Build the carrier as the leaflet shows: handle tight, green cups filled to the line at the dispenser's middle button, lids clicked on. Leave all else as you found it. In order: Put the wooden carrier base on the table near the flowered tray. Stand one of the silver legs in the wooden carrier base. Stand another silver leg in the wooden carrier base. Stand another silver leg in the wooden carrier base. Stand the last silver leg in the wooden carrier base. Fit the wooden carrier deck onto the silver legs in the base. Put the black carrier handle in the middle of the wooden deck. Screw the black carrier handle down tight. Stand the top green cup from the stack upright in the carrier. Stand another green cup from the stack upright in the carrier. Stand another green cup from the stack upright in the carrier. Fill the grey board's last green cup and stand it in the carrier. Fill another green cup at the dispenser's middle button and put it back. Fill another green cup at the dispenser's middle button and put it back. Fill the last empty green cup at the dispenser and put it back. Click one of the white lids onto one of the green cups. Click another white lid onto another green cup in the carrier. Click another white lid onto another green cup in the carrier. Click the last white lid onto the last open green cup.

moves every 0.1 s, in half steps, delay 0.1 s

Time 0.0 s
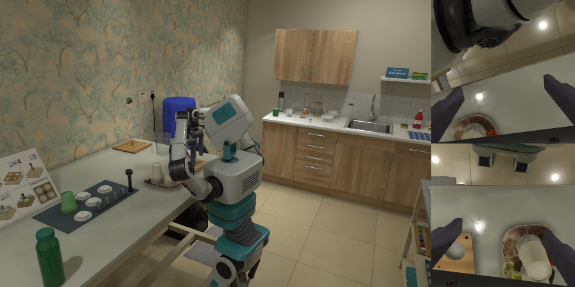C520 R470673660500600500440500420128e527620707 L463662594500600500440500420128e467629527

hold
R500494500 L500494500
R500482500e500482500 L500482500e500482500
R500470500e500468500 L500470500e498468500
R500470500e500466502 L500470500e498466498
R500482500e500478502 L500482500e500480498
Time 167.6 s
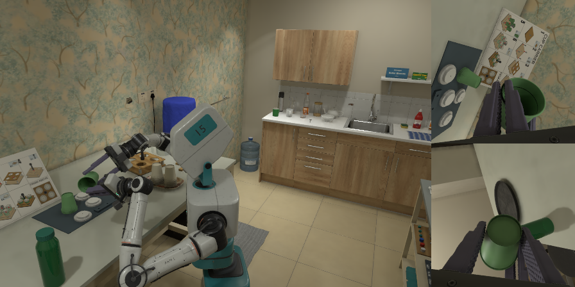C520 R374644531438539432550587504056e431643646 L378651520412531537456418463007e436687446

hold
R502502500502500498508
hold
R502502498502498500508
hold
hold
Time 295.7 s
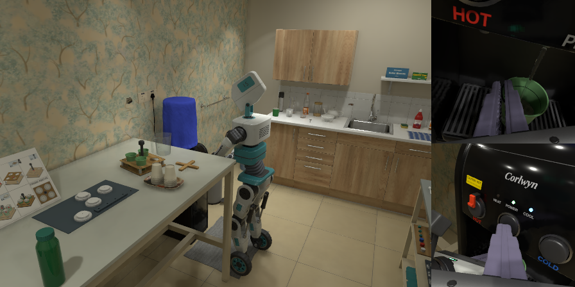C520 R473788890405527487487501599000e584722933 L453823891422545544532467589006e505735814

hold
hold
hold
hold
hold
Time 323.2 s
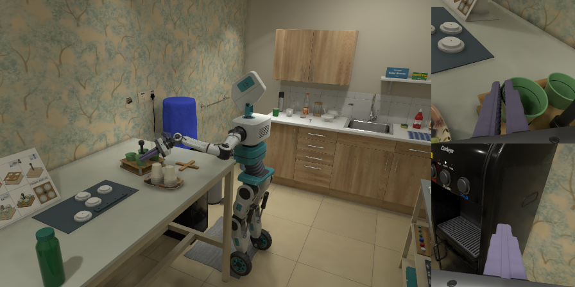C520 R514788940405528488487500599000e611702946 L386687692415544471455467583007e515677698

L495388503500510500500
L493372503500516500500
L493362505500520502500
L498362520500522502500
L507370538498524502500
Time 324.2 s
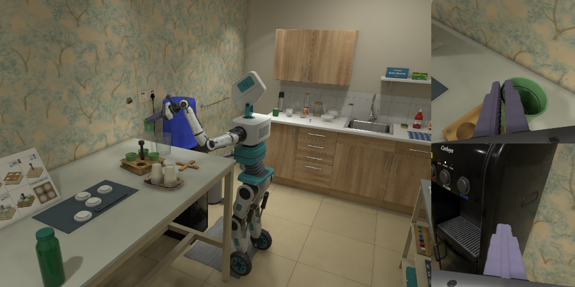C520 R514788940405528488487500599000e611702946 L395634719410544505489467594007e489671711

L561522635500522498500
L562524637500522498500e514506490
L562526637500522498500e503504496
L562526637500522498500e493500503
L565524636500522498500e484496507
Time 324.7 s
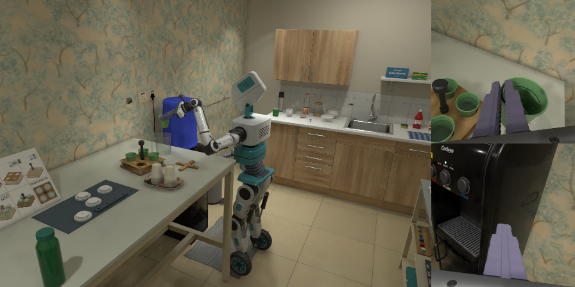C520 R514788940405528488487500599000e611702946 L412640755413544522507468594007e495673707

L565524636500522498500
L564524638500522498500
L562526637500522498500
L563526635500522498500e451484544
L565524636502522500500
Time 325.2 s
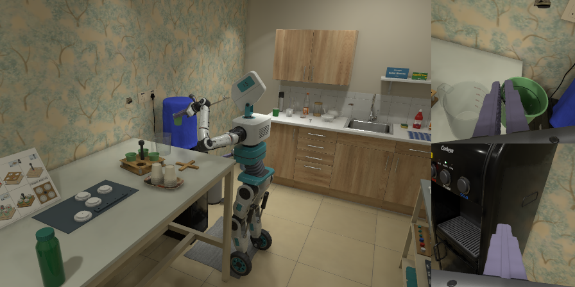C520 R514788940405528488487500599000e611702946 L430646792419544538525468591007e486671713

L567520634502522500500
L565524634500522498500
L563522633500520498500
L565522634500520500500
L565520632500522500500e456472606
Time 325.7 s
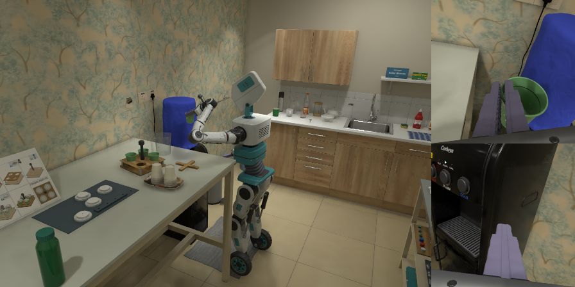C520 R514788940405528488487500599000e611702946 L448652828428545553542467585007e469664734

L565520632500522500500e465476605
L565522632502522500500e476478611
L565524632502520500500
L564530628500520500500
L562548619500518500500
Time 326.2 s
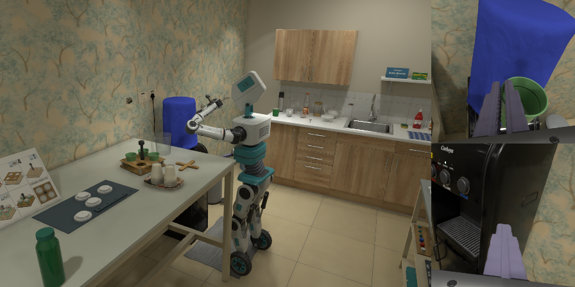C520 R514788940405528488487500599000e611701945 L466658864439545565557468575007e461657766

L558568608502514500500
L551590589
L541612566500500500500
L531628542500496498500
L522636524500492498500
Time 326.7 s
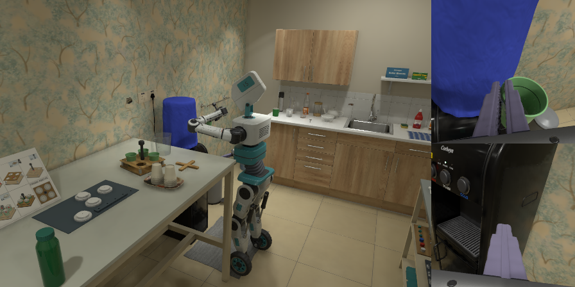C520 R514788940405528488487500599000e611702945 L480681889443545569562468572007e462663792

L518640513500488500500
L517642509500488500500
L515642507500488500500
L515642507500486500500
L517642507498486500500
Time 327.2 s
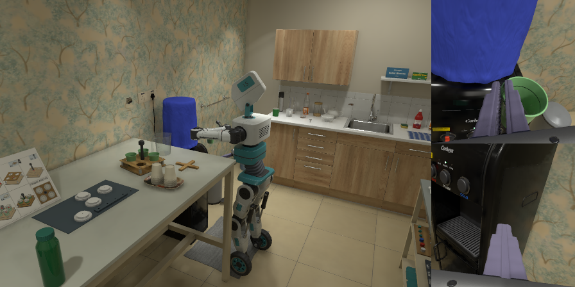C520 R514788940405528488487500599000e611701945 L484720892436544563554467578007e466683805

L517640507498488500500
L517640507500488498500
R497500495 L517642507500488498500
R487500473 L517642507498488500500e555576522
R473500446 L517642507498488500500e561572521
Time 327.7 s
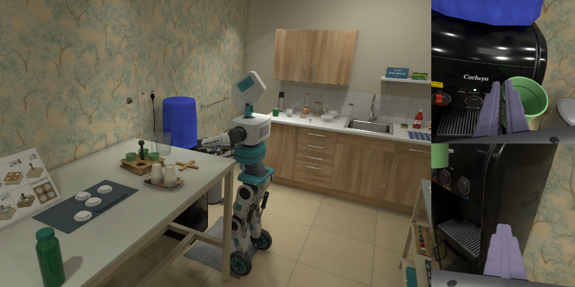C520 R513788939405528488487499599000e611702945 L489759894428544554543467584007e478707814

R463500426 L517642507500488498500e570574517
R457500415500498502500 L515642507500488498500e577572510
R455500411 L506640499498490498500
R455500411 L492634490498490498500e574568483
R455498411 L463612471e541552467
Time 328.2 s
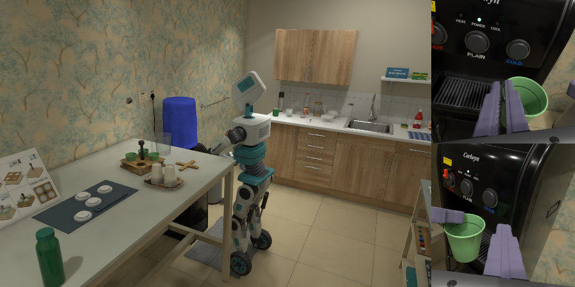C520 R502788917405527487487500599000e607707944 L492797896422544545533467588007e498727818

R455500411 L437586456498498498500
R453500412 L415564456
R452500416e457536478 L404550468
R454500431e453530477 L399540488
R453498447e455524478 L399532506
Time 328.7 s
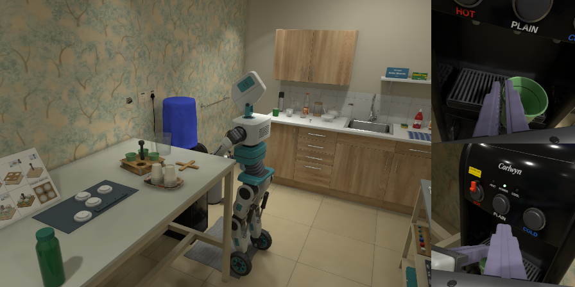C520 R489788894405527487486500599000e597718938 L472817887422544543531468589007e501735810

R453498465 L407526520
R457500478 L422522524
R475500489 L454514516
R492500497
hold
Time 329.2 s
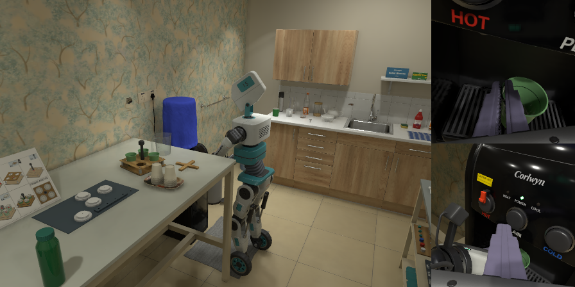C520 R479788887405527487487499599000e588722933 L452823891422545543531468589007e505735813

R500500498498500500500
hold
hold
hold
hold
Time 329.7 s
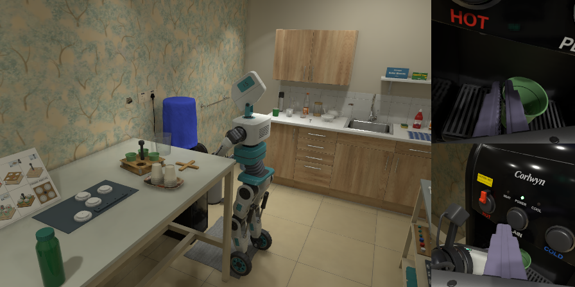C520 R479788887405527487487500599000e588722933 L453823891422545543531468589007e506735813

hold
hold
hold
hold
hold
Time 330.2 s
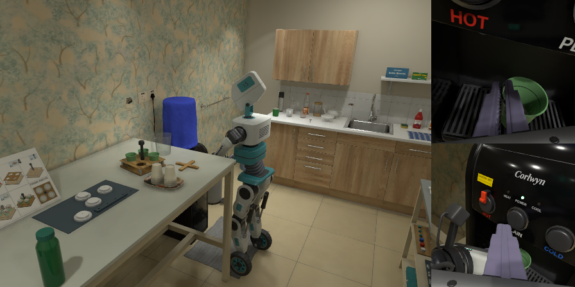C520 R479788886405527487487500599000e588722933 L453823891422545543531468589007e506735813

R489500506
R479500513502502498500
R477500512
R482500509500500500500
R484498509
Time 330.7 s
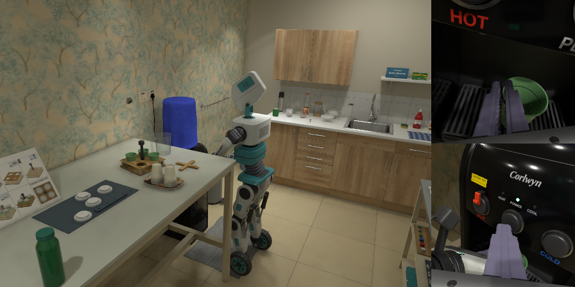C520 R476788889405528488487500599000e586722933 L453823891422545543531468589007e506735813

R484500509
R486500508
L498500500
hold
hold
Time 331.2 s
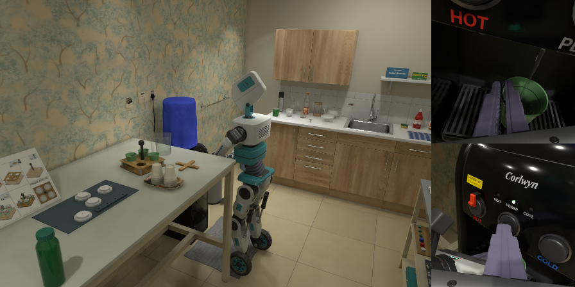C520 R473788890405527487487500599000e585722933 L453823891422545543531468589007e505735813

hold
hold
hold
hold
hold
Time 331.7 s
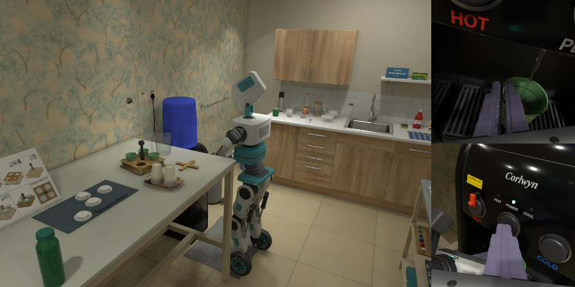C520 R473788890405527487487500599000e585722933 L453823891422545543531468589007e505735813

hold
hold
hold
hold
hold
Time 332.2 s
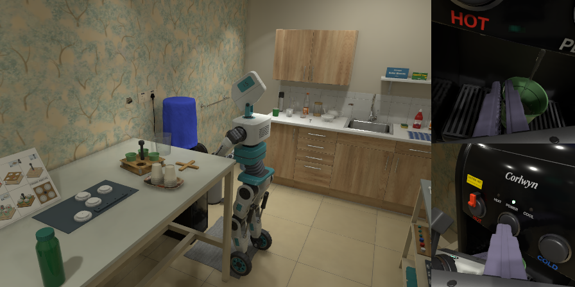C520 R473788890405527487487500599000e585722933 L453823891422545543531468589007e505735813

hold
hold
hold
hold
hold
